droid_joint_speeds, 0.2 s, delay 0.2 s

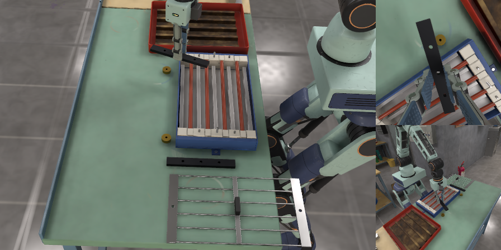R joints 5 27 1 110 0 42 15, 487 -37 113, 1 1 -100, -35 -94 -1, 22. Torso joints 329. Base. Camera 476 982 941, -2 -66 -75, -100 -2 4

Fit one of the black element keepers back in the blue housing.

[0.44, -0.27, 0.08, 0.56, -0.04, -0.29, -0.96, 0.90, 0.000, 0.000, 0.000, 0.00]
